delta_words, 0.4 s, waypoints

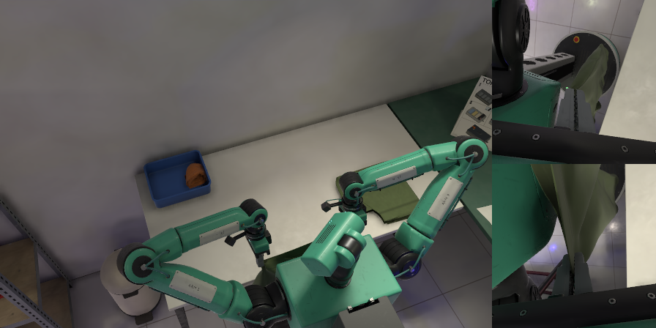R 360 1394 729, 13 93 -34, -31 37 88, 3. L 35 1380 618, 11 93 -36, -32 37 87, 2. Base. Camera 1650, -1 80 60, 100 1 0

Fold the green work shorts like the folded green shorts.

R left 13 down 36 away 33 tipaway 0 close 1 L left 11 down 38 away 32 cw 1 close 2 B500500500
